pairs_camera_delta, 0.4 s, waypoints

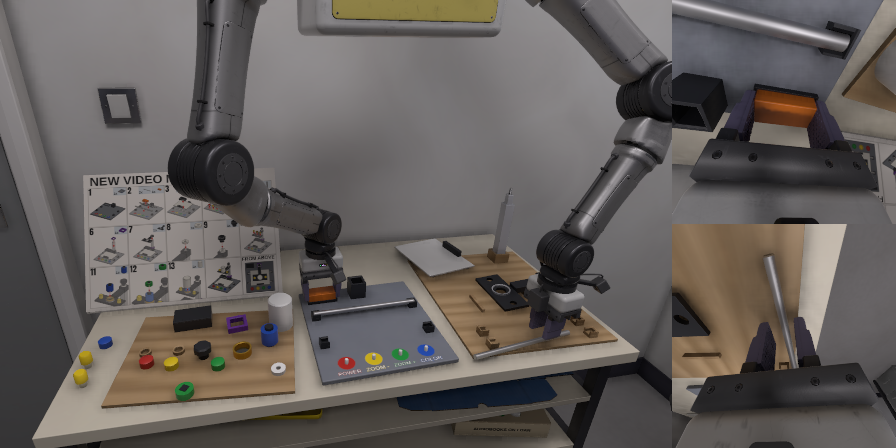R 435 214 853, -1 91 40, 33 38 -86, 26. L -36 161 987, 0 91 41, -97 9 -22, 64. Base. Camera 584, 1 -91 -41

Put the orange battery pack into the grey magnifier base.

R: position x=+0 y=+0 z=+0 | L: position x=+0 y=+4 z=+1 grip=-8 | base forward=+0 left=+0 turn_left=+0.0
